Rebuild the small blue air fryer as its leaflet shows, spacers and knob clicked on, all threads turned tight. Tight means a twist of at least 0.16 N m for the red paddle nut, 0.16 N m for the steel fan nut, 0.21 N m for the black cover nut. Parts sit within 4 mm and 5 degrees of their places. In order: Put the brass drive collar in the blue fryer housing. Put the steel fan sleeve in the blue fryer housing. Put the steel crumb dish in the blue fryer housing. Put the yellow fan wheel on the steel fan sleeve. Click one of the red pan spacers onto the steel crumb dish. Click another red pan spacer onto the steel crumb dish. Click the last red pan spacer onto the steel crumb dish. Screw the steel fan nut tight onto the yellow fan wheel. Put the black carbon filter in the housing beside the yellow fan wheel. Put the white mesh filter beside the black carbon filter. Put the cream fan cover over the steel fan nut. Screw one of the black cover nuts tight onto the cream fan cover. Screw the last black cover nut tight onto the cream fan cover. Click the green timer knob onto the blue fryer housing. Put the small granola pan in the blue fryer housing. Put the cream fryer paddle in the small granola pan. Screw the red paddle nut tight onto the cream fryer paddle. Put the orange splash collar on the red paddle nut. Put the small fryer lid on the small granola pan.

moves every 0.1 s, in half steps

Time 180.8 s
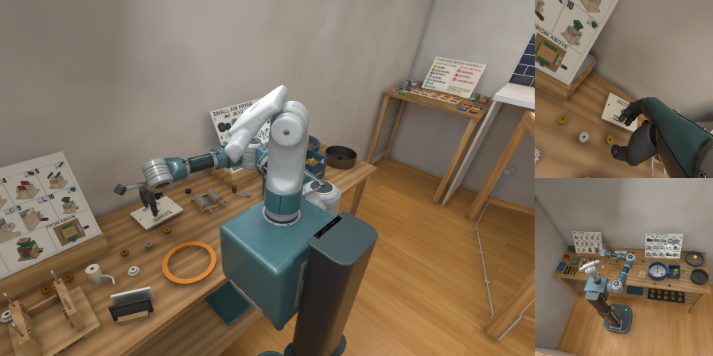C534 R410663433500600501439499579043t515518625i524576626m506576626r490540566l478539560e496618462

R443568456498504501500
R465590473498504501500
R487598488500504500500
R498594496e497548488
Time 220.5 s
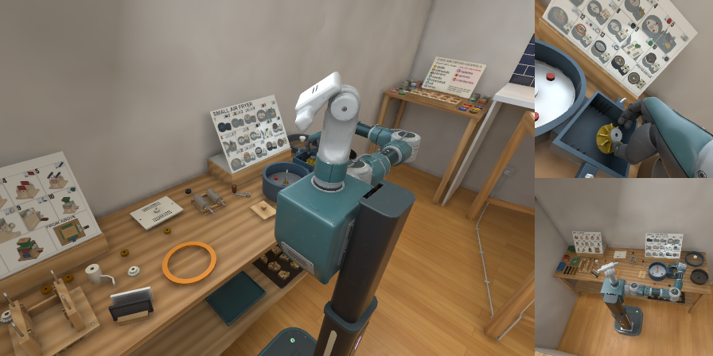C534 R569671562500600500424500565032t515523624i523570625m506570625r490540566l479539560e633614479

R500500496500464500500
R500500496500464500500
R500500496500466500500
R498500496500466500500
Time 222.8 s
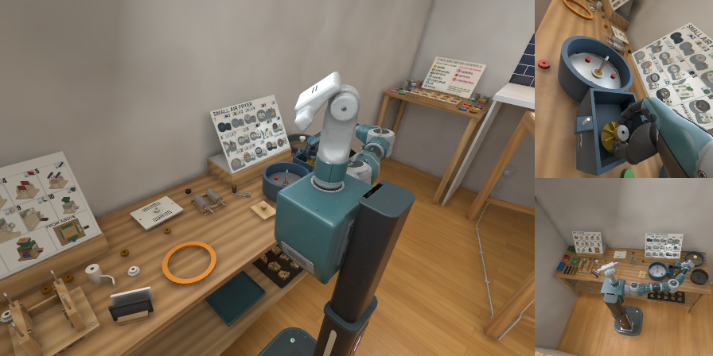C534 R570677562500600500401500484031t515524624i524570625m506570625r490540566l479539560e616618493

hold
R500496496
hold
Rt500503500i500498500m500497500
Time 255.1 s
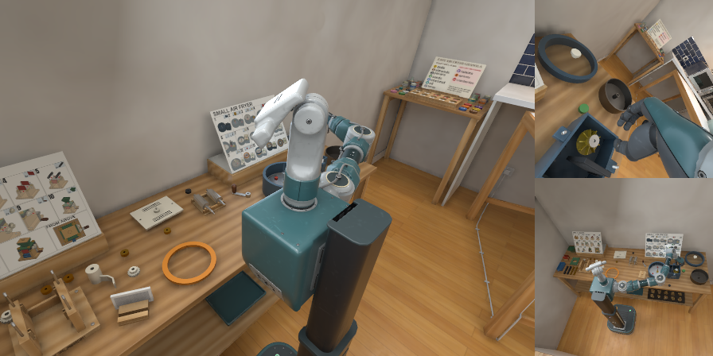C534 R573652565513598489567500574022t514529625i524565626m506566625r490540566l478539559e590611478

B500460499
B500457500
B499456500
B499454500
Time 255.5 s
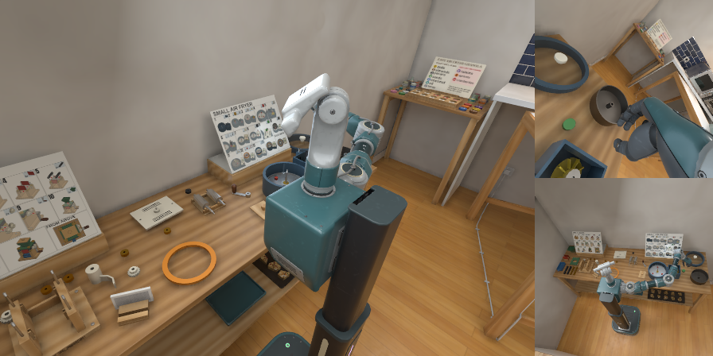C534 R586652578513598488567500574022t514529625i524565626m506566625r490540566l478539559e603611490

B499453500
B500452500
B500453500
B500454500
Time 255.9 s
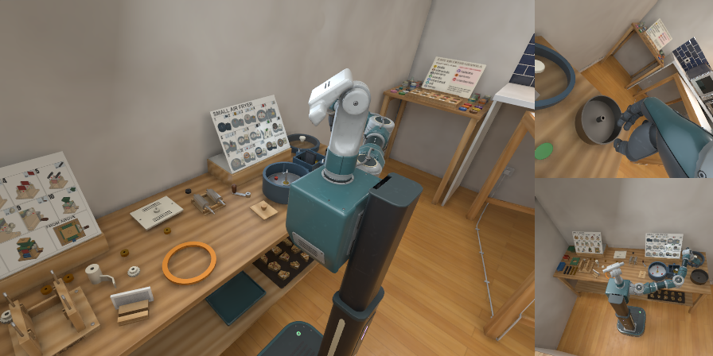C534 R600652593513598488567500574022t514529625i524565626m506566625r490540566l478539559e617611504

B499455500
B499457500
B499459499
B500463499
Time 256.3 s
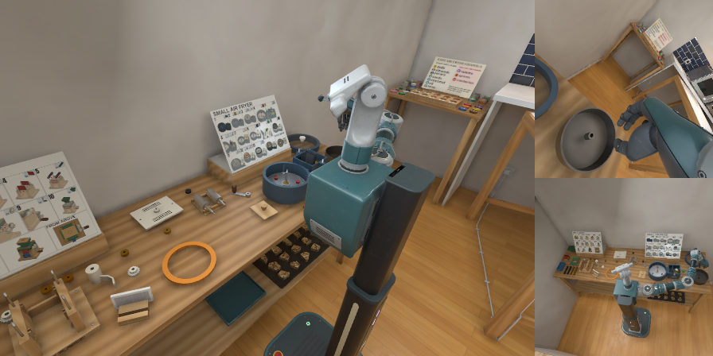C534 R613652605513598488567500574022t514529625i524565626m506566625r490540566l478539559e630611517

B500466500
B500471501
B499475500
B499480500
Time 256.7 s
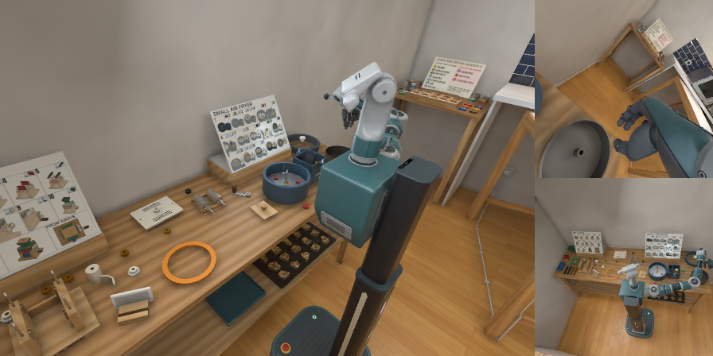C534 R621652613513598488567500574022t514529625i524565626m506566625r490540566l478539559e639611526

B500485500
B500490500
hold
hold
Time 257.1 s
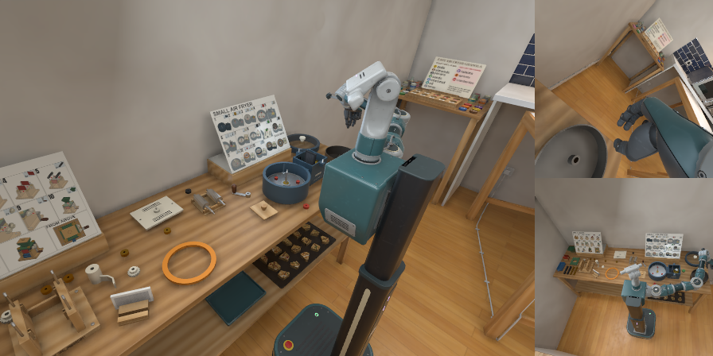C534 R624652616513598488567500574022t514529625i524565626m506566625r490540566l478539559e643611529

hold
R491498484499492498500
R485502474497482497500
R479502463495474493500
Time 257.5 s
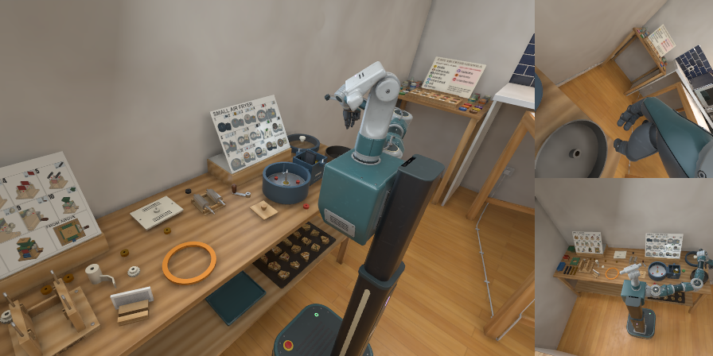C534 R622652612516598488560500580022t514529625i524565626m506566625r490540566l478539559e645611528

R475502459494468491500
R471502460494464490500
R473502461495464489500
R474500463496462491500
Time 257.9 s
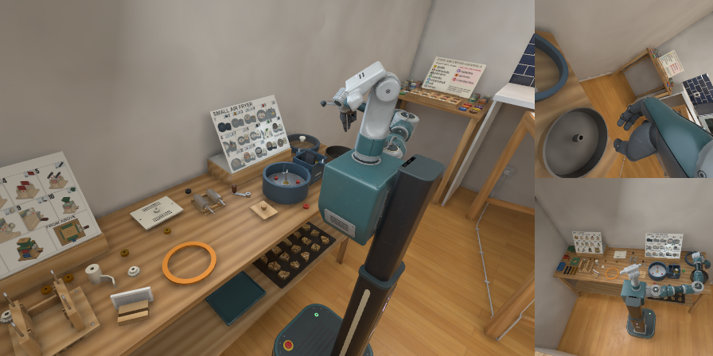C534 R616653605526596490538499593022t514529625i524565626m506566625r490540566l478539559e650612525

R477500464496462491500
R479500465495464489500
R479502465497464488500
R480502467500464489500
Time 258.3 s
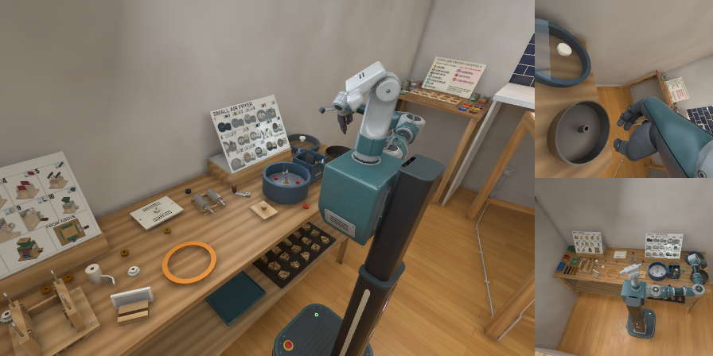C534 R612654598536593497511499599022t514529625i524565626m506566625r490540566l478539559e655613522

R480502467500462489500
R480500467500462489500
R481500469500464489500
R481502469502464488500
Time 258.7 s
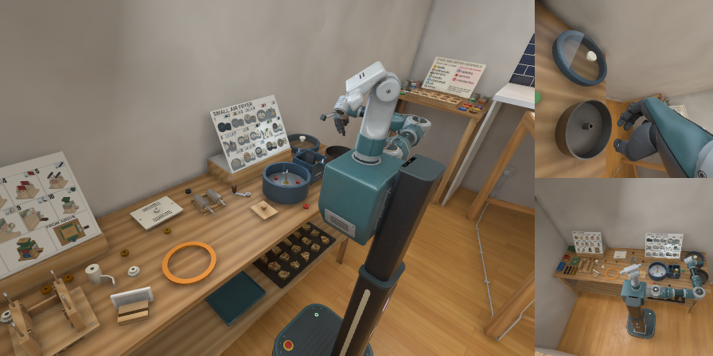C534 R608654593543590508484499599022t514529625i524565626m506566625r490540566l478539559e660614518

R483502468503462490500
R483502468503462490500
R484500470504464490500
R484502470504464490500
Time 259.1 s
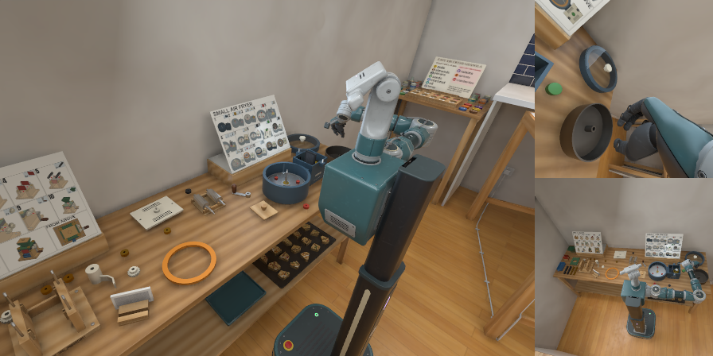C534 R605654587546586522458499591022t514529625i524565626m506566625r490540566l478539559e665614514

R485502469504464490500
R485502469505464491500
R485500469507462491500
R486500471508462493500
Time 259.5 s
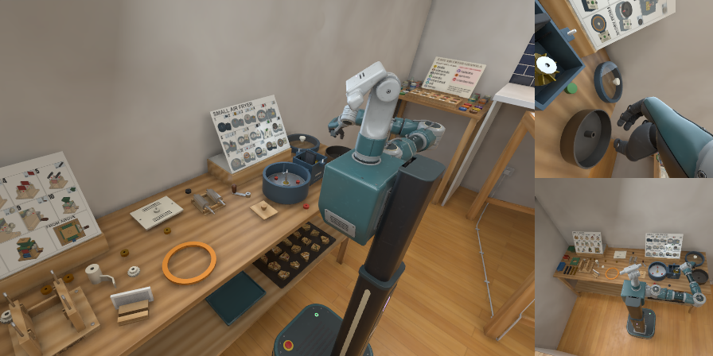C534 R602655582543582538435499576022t514529625i524565626m506566625r490540566l478539559e669615509

R486502471508464493500
R486502471508464493500
R486502471508462493500
R488502470510462494500
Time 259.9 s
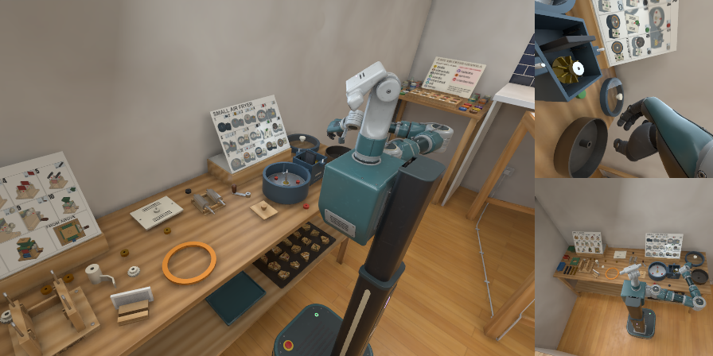C534 R598655577535577553417500555022t514529625i524565626m506566625r490540566l478539559e674614502

R488502470511464495500
R488502470511464495500
R486502471509462496500
R486504471509462496500
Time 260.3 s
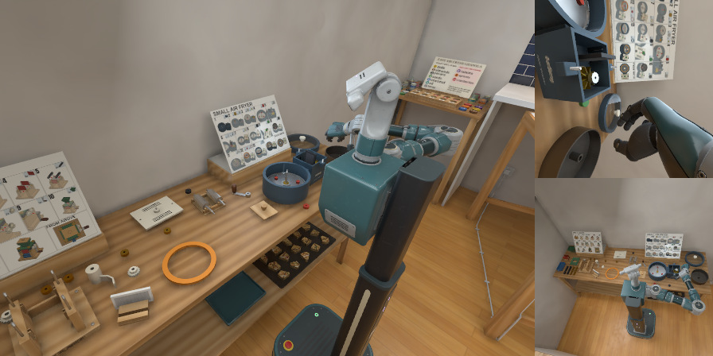C534 R595656572521571567405499531022t514529625i524565626m506566625r490540566l478539559e679613495

R486502471512464497500
R488502470512464497500
R488502470510462498500
R486504471511462500500e515510468
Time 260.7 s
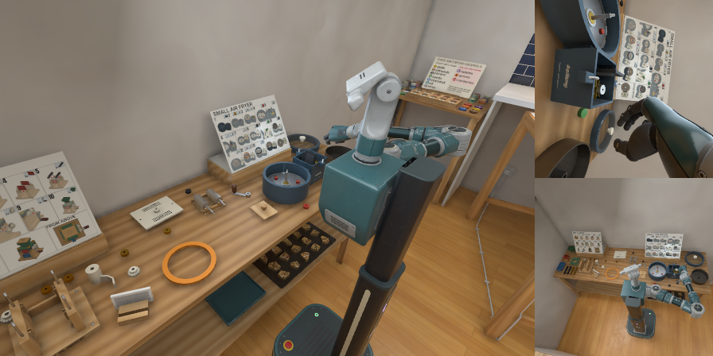C534 R592656566503565576400500504022t514529625i524565626m506566625r490540566l478539559e682610488

R487504473511462500500e514506471
R487502473512464502500e505478481
R488504475509466501500e499450492
R486504476509470501500e500472494
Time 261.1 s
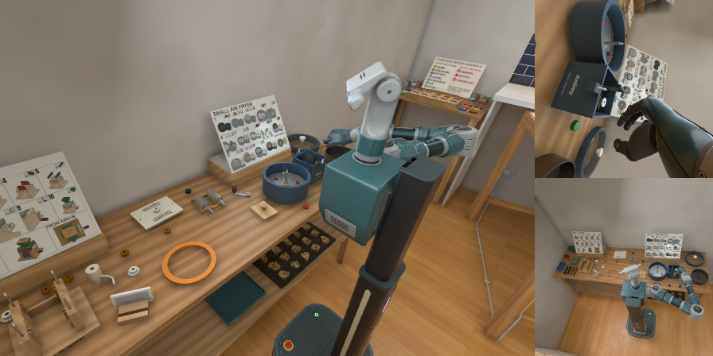C534 R589656561482560578402499479022t514529625i524565626m506566625r490540566l478539559e684607483

R487502479510472503500e507518486
R487504477510472503500e509560485
R484504472510468503500
R481504469510464503500
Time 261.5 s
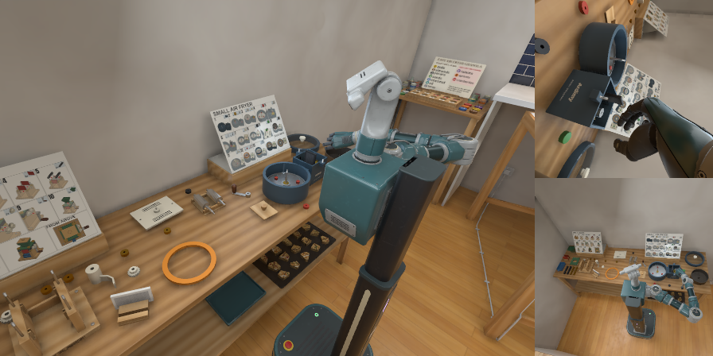C534 R586657556464554576409499459022t514529625i524565626m506566625r490540566l478539559e686615480

R478506466510462504500
R478506466511462506500
R477508464509462507500
R475510460509464505500
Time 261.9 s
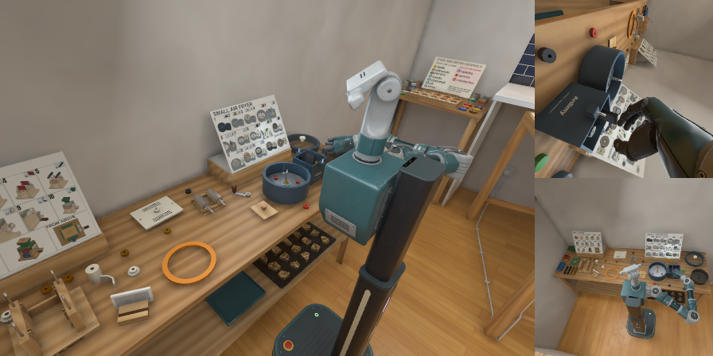C534 R580658549442546567424498435022t514529625i524565626m506566625r490540566l478539559e685629478

R475514459506470504500
R475520460504478505500
R482528471503488501500
R489530483
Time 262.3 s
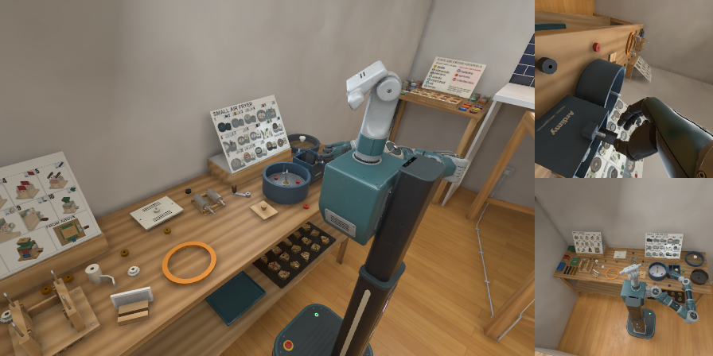C534 R576663542433543560433499426022t514529625i524565626m506566625r490540566l478539559e684634479

R494520491
hold
hold
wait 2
R498500501
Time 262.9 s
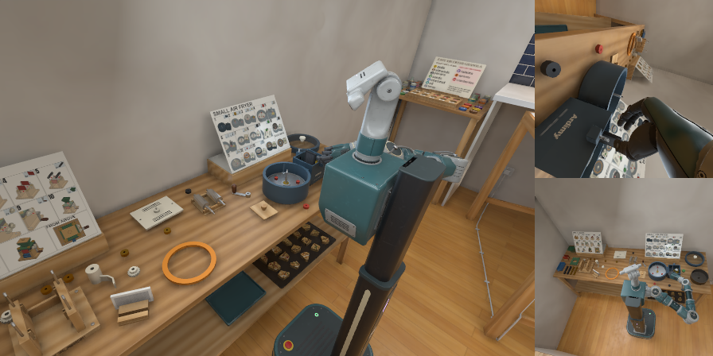C534 R576665541433543560433499426022t514529625i524565626m506566625r490540566l478539559e684634479

hold
R498500501
R498500501
hold
hold
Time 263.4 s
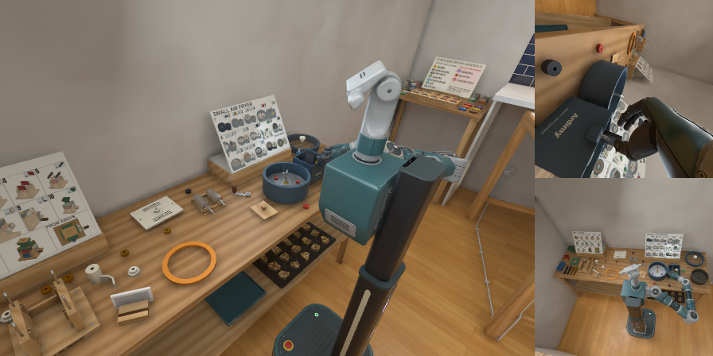C534 R576665542433543560433499426022t514529625i524565626m506566625r490540566l478539559e683634479

hold
R494500500
R490502502
R489504505
R490504506
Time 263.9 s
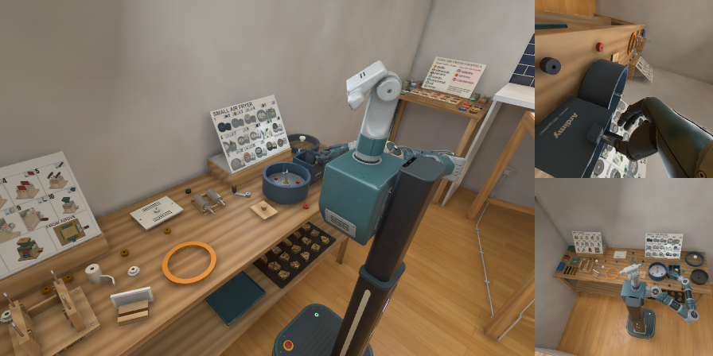C534 R574665542433543560433499426022t514529625i524565626m506566625r490540566l478539559e683634481

R491504506
R491504504
R491504504
R489504505
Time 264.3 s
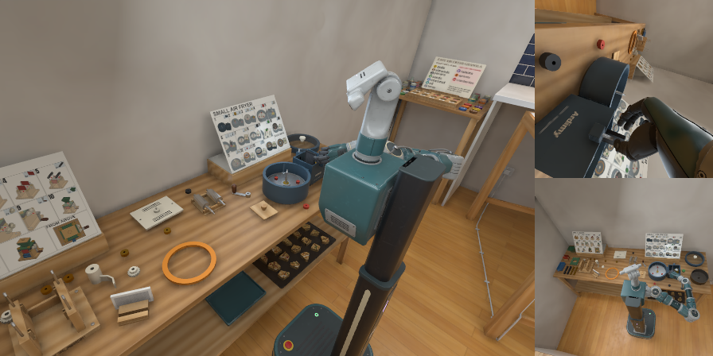C534 R572667544433543560433499426022t514529625i524565626m506566625r490540566l478539559e682634484

R490504506501500502500
R491504506
R491504506
R491504504
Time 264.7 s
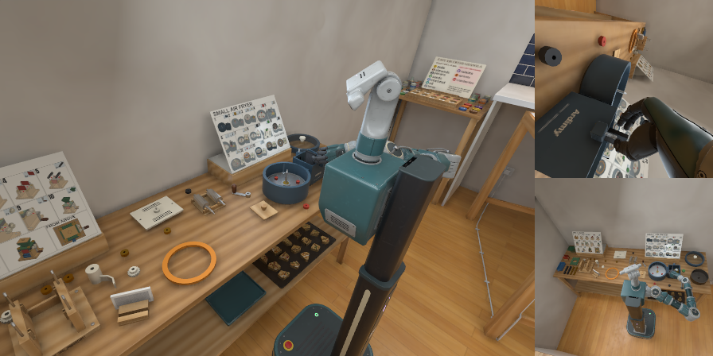C534 R571668545432543560433499426022t514529625i524565626m506566625r490540566l478539559e681634486

R491504504
R491504506
R491504506
R493502503
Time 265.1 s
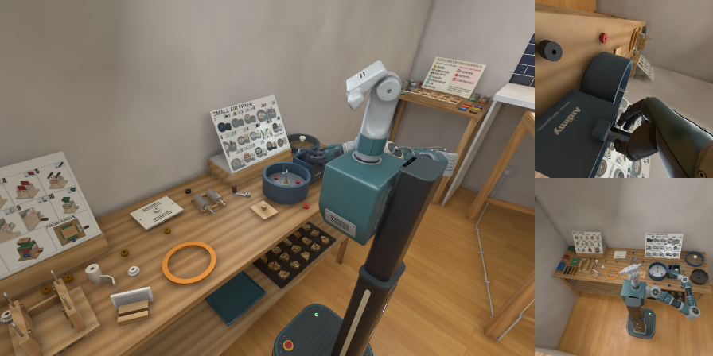C534 R569669547432543560433499426022t514529625i524565626m506566625r490540566l478539559e680634488

hold
hold
Rt501502500i500499500
Rt501507500i500494500m500495500
hold
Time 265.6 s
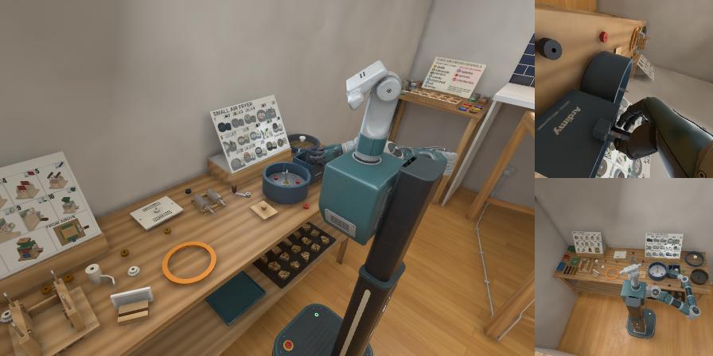C534 R569669547432543560433499426016t515532625i524562626m506564625r490540566l478539559e680634489

Rt500506500i500494500m500495500
Rt500505500i500494500m500495500
Rt500505500i500494500m500495500
Rt500505500i500493500m500495500
